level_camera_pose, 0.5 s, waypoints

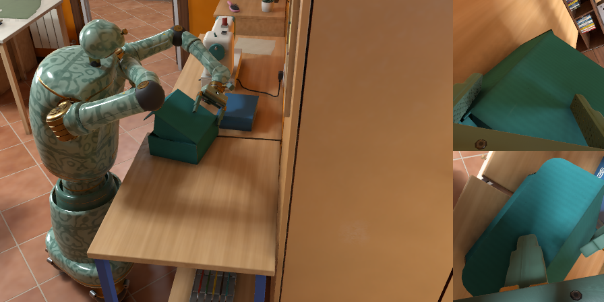R -277 840 1524, 36 88 32, 71 -48 52, 0. L -82 913 1543, -28 50 -82, -77 -62 -11, 105. Base. Camera 1026, 0 58 82, 100 0 0
R431710631536588532571452552000 L479728636472550418423438489105 B500500500

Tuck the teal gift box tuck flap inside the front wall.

R429708638537588529574453549002 L479728636472550418423438488105
